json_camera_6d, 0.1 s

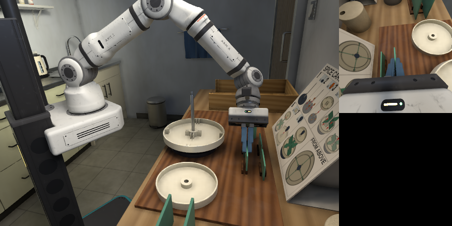R 226 104 621, -13 94 -31, -95 -3 30, 3. Base. Camera 428, -8 -92 -38
{"arm": {"position": [0.226, 0.104, 0.621], "rotation": [-0.276, -0.334, -0.901, -0.952, -0.033, 0.304], "gripper": 0.003}, "base": [0.000, 0.000, 0.000]}

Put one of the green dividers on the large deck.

{"arm": {"position": [0.235, 0.054, 0.625], "rotation": [-0.292, -0.326, -0.899, -0.954, 0.025, 0.300], "gripper": 0.000}, "base": [0.000, 0.000, 0.000]}
